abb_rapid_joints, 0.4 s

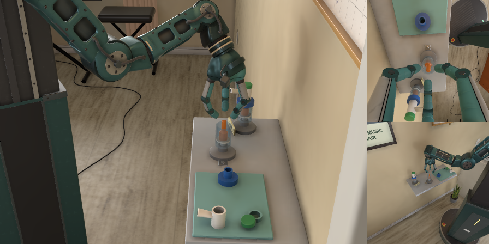R joints -99 27 79 -39 -92 -114, 80 472 131, 1 -1 -100, -90 -44 -1, 36, tips 0 -27 152, 22 13 152, -23 13 152. Torso joints 823. Base. Camera 979 -113 702, -77 40 -49, 46 89 -1
MoveAbsJ [-98.5,26.9,79.5,-38.6,-92.1,-114.2], vmax, fine, tool0;
g_MoveTo 35.6;
Set_thumb [0.0,-26.7,152.4];
Set_index [21.9,12.6,152.4];
Set_middle [-22.7,13.1,152.3];
Set_torso [823.3];
Set_base [0.0,0.0,0.0];

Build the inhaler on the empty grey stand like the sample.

MoveAbsJ [-88.7,18.0,94.7,-28.9,-84.3,-137.0], vmax, fine, tool0;
g_MoveTo 47.7;
Set_thumb [0.0,-32.5,152.4];
Set_index [27.1,15.9,152.4];
Set_middle [-27.5,16.4,152.3];
Set_base [-0.1,0.0,0.0];
